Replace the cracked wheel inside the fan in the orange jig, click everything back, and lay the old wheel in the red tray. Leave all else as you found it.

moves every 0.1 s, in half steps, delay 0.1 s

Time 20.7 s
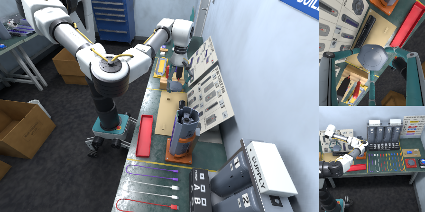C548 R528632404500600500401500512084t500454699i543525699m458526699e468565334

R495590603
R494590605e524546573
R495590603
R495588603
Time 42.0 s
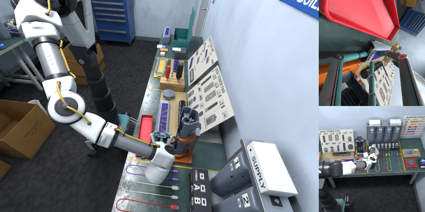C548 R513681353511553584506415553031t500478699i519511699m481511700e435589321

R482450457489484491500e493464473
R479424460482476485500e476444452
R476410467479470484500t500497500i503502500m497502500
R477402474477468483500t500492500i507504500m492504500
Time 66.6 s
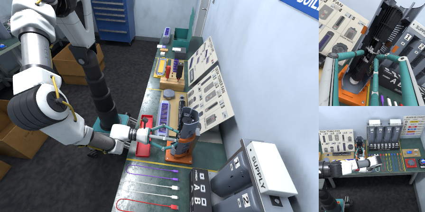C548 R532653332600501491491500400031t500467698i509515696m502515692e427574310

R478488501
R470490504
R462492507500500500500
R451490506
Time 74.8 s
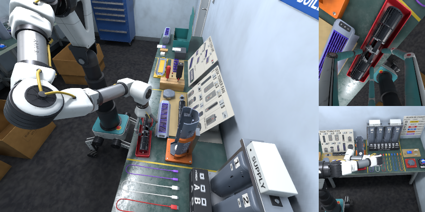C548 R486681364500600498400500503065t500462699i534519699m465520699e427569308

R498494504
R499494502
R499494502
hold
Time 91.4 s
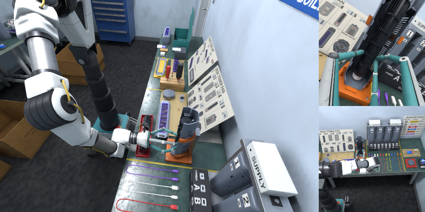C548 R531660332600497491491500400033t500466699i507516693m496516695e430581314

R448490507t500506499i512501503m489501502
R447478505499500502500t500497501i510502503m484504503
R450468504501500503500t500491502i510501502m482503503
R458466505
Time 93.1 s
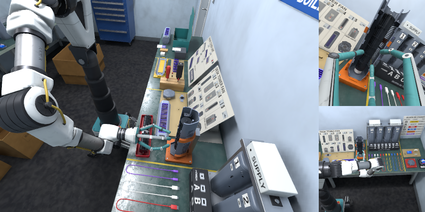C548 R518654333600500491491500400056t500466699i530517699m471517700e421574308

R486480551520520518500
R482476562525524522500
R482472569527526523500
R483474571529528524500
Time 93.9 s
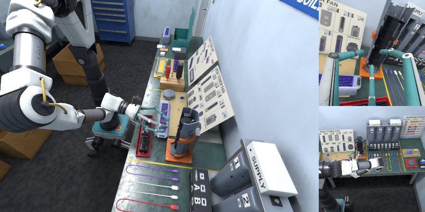C548 R514649350591527470464521409056t500465699i530517699m471517700e421574308

R518490585530530525500
R525494590530530527500
R528496592530528527500
R532500594528528526500
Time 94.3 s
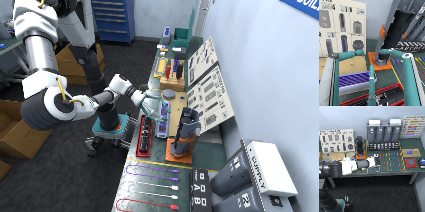C548 R516649363580546462446530421056t500465699i530517699m471517700e431580314

R535500593528528526500
R535500593529528524500
R535500591530528525500
R535500591530528525500
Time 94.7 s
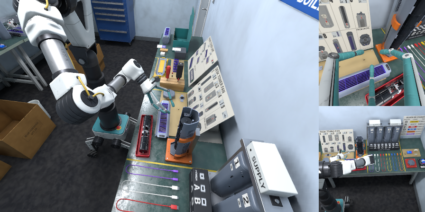C548 R521651378566563459430532437056t500465699i530517699m471517700e444587325

R536500589530530527500
R536500589528528526500
R535500591530528527500
R534502590530528525500
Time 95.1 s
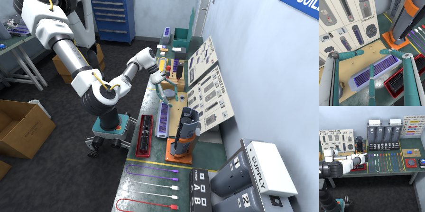C548 R526652393549578461416530455056t500465699i530517699m471517700e455591338

R534502588530528525500
R540508586530528525500
R544514586530528525500
R549524584530528525500
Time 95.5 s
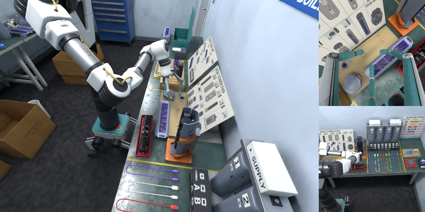C548 R531654408531590469406523474056t500465699i530517699m471517700e463594351

R554534584529528524500
R561546583529528524500
R566554583529528524500
R567558579529528522500
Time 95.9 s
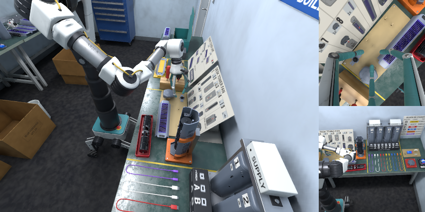C548 R539660422513597482401512493056t500465699i530517699m471517700e470594366

R564558576528526520500
R552548559524522515500
R535534543517516512500
R518518524
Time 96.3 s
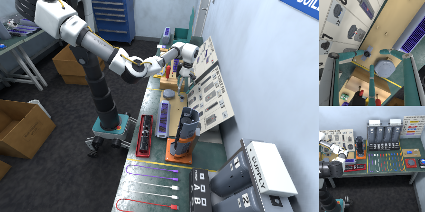C548 R549670435498600497400498509056t500465699i530517699m471517700e476592384

hold
hold
hold
hold
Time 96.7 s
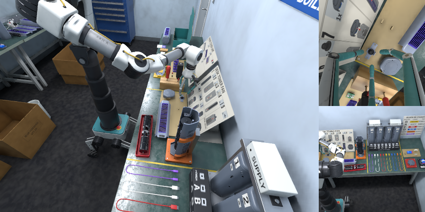C548 R552673439495600501401495513056t500465699i530517699m471517700e478591389

hold
R499506502
R499516502
R499534502
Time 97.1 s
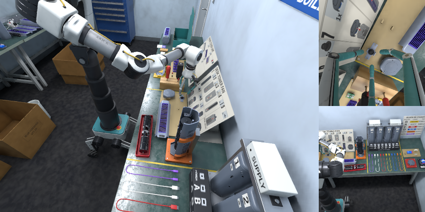C548 R552673438495600501401495513056t500465699i530517699m471517700e478591389

R498546504
R499550502
R499544502501500498500
R499534502
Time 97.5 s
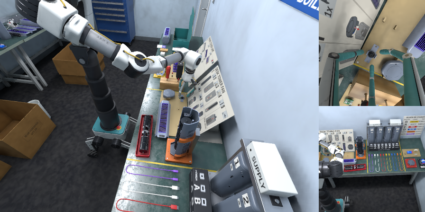C548 R552681439495600501401495513056t500465699i530517699m471517700e477592392

R499526502
R497518501
R497512503
hold
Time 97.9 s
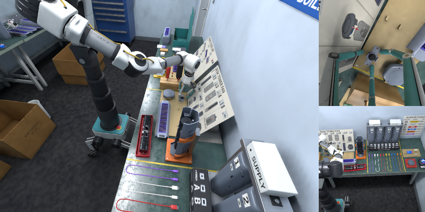C548 R552685439495600501401495513056t500466699i530517699m471517700e477593394

R497502503
hold
Rt500502500i498499500m502499500
Rt500507501i493496500m507496500
Rt500511501i490494500m510494500
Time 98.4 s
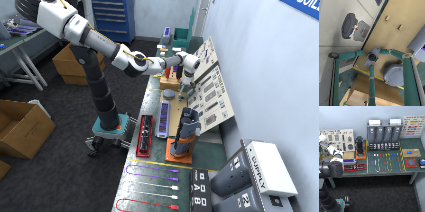C548 R552686439496600501401496513055t500466699i530517699m471517700e476593394

Rt500511500i490494500m510494500
Rt500512500i490494500m510494500
Rt500501500i490494500m500499500
Rt500501499i494496499m501498499
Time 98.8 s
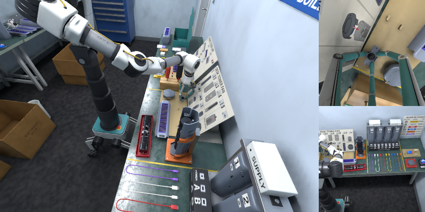C548 R553685439496600501401496513033t500476700i518512700m482512700e476593394

Rt500506498i496496498m506495498
Rt500511497i494494496m512493496
Rt500514497i488491495m515491495
Rm511491496
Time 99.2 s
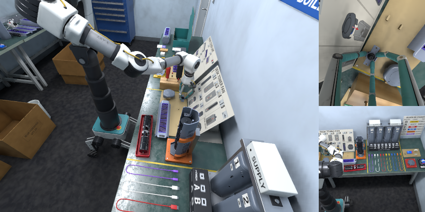C548 R552686439496600501401496513029t500475699i515511699m485511699e476593395

Ri490491496m507490497
hold
hold
R495498502i492490496m507489496
R495496502
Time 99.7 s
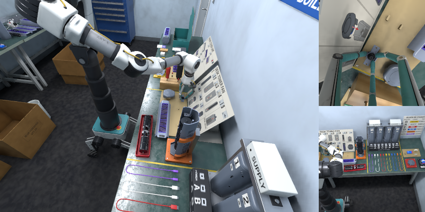C548 R552686439496600501401496513027t500476699i513511699m487511699e476593395

R497488503
R497480501i493490496m506489496
R499464502
R497454501
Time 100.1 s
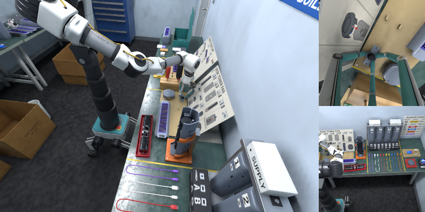C548 R552685439496600501401495513026t500475699i513511699m487511699e476593394

R497440501i494490497m506489497
R497436501
R499444502
R499458502
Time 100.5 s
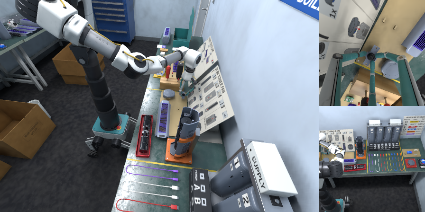C548 R552676439496600501401496513027t500475700i513511698m486510699e477592390

R499474502t500514496i495489497m505489497
hold
hold
hold
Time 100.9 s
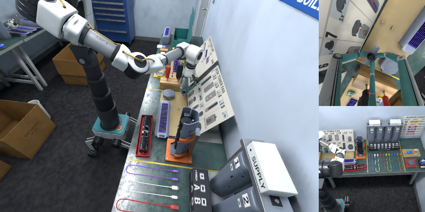C548 R552671439496600501401496513026t500475699i513511698m486510699e478591388

Ri496489497m504488497
hold
R496494498
R493484486
R489468466
R484446440501498498500
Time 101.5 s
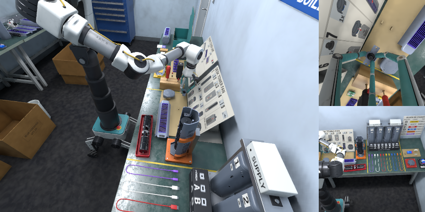C548 R552670438496600501401495513026t500475699i513511698m486510699e478591387

R479428420
R476418408499498497500i497489497m503488497
R474412402499498497500
R475410401499498497500
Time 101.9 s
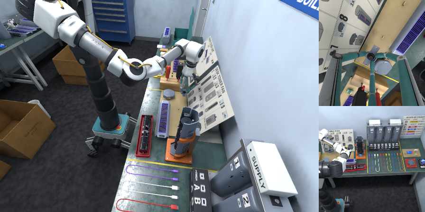C548 R549660426497600501401497512026t500475699i513510698m486510699e475591373

R475408401499498497500
R475410401499498497500e480460399
R475410401499498497500e481442392
R475408401501498498500e482422386
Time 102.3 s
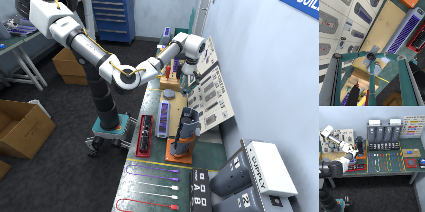C548 R545646410500600501401500511026t500475699i513510698m486510699e471588357

R472410402501498498500e475426396
R474408402501498498500e471422401
R472410402e465424407
R475408401501498498500e460428414
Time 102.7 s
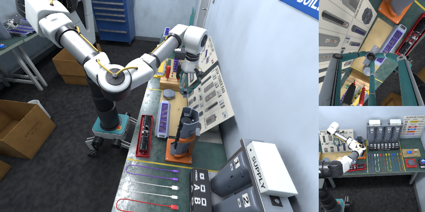C548 R541631393502600501400502510026t500475699i513510698m486510699e467576339

R473410400501498498500e458436424
R475410401499498497500e454428426
R476414399499498497500e450432431
R477420397e448436436
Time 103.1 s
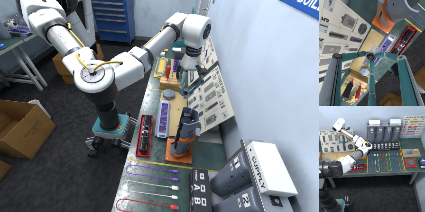C548 R537617376504600501400503508026t500475699i513510698m486510699e460564325

R477432391e443452443
R480442385e442462449
R482456380500500500500e443472456
R484466381
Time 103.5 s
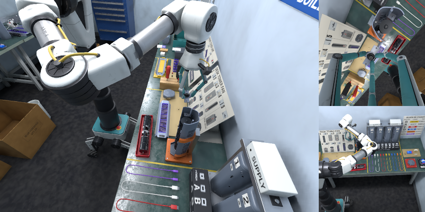C548 R534605357505600501400505508026t500475699i513510698m486510699e451555315

R485476394
R489484418
R493490448
R496492476
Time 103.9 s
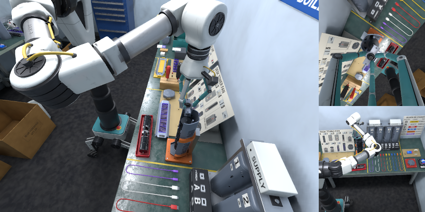C548 R532601339505600502400505508026t500475699i513510698m486510699e444551310

R496494494498500499500
R497496501
hold
hold
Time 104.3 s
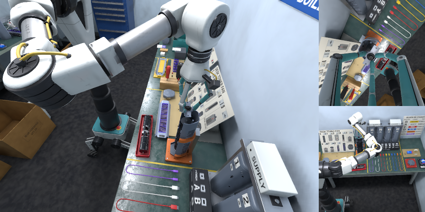C548 R531600335505600501400505508026t500475699i513510698m486510699e442551309

R500502500
R501510498500498500500
R502520496
R502530495
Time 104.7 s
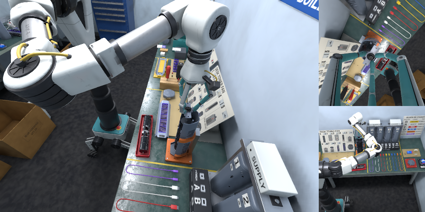C548 R532601335505600501400505507026t500475699i513510698m486510699e442551309

R502536496
R499538497
R500536500
R500532500
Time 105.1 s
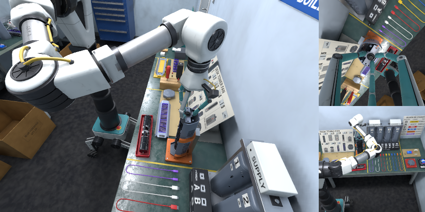C548 R532607334505600502400505507026t500475699i513510698m486510699e442553309

R501526503
R501522503
R501518503
R499514502
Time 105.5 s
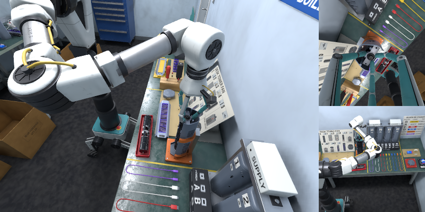C548 R533612334505600501400505507026t500475699i513510698m486510699e441555309

R498512504
R498510504501500498500
R498506504
hold
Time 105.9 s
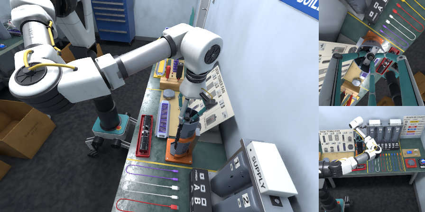C548 R533615334505600502400505507026t500475699i513510698m486510699e441556309

hold
R499502502t500512497i498493499m503493498
Rt500504499i499497500m501497500
Rt500499500i501500500m499500500
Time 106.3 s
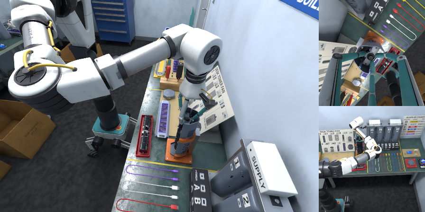C548 R533615334505600502400505507027t500475699i513510698m486510698e441556309

Rt500499500i501501500m499500500
Rt500498500i502501500m498501500
Rt500498500i503501500m498501500
Rt500496500i504502500m497502500
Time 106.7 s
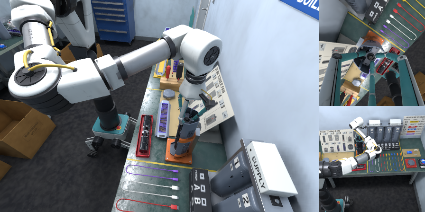C548 R533616334505600502400505507030t500473699i514512698m484511699e441556309

Ri503501500
R498496504t500496500i501501500
Rt500496500
hold
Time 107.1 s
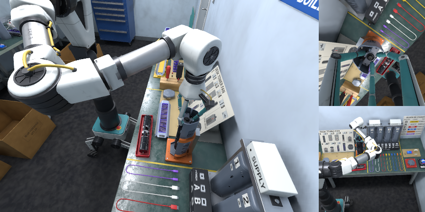C548 R533616334505600502400505507036t500471699i517513698m482512699e441556309

hold
R499494502t500496501
R501492503
R501486503499502502500
R503480503497502501500
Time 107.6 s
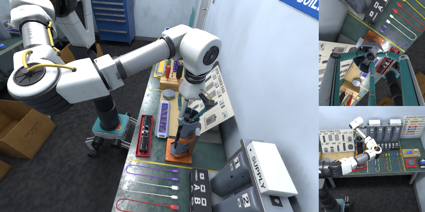C548 R533615334505600502400505507037t500470699i517513698m482512699e441556309

R505476504
R505474504496502498500
R503478503
R500484504498502499500
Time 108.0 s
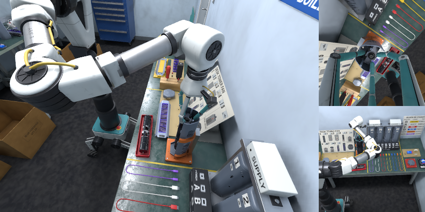C548 R534612334505600501400505508038t500469700i517513698m482512699e442555310

Rt500499500
R498494504
Rt500502500
Rt500503500i501498501m500498501
Rt500505500i499496501m502497501
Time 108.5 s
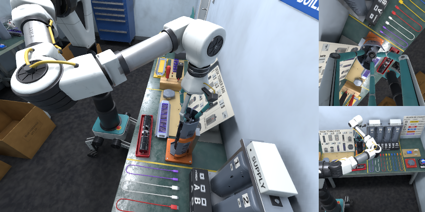C548 R534611334506600500401506509038t500468700i517513698m482512699e443555310

Rt500505500
Rt500505500i497497500m504497500
Rt500505500i496498500m505497500
Rt500505500i496498500
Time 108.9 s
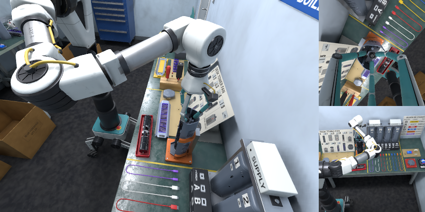C548 R534611334506600500401505509030t500474700i516509699m484509700e443555310

Rt500505500i496498500m505498500
Rt500505500i496498500m505498500
Rt500505500i496498500m505498500
Rt500505500i496498500m504497500
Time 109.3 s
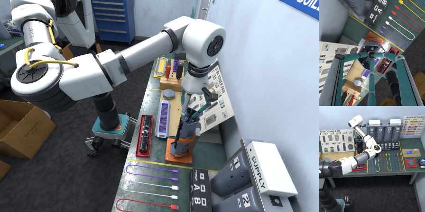C548 R534611334506600500401505509017t500481700i511507699m490506700e443555310

Rt500505500i496498500m504497500
Rt500505500i496498500m504497500
Rt500505500i496498500m504498500
Rt500505500i496497500
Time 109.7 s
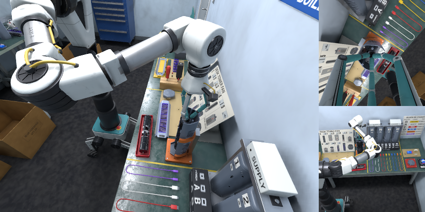C548 R534611334506600500401505509005t500487700i507504699m495503700e443555310

Rt500505500
Rt500505500i496498500
Rt500506500m503499499
R497498503t500506498i492496497m509496497
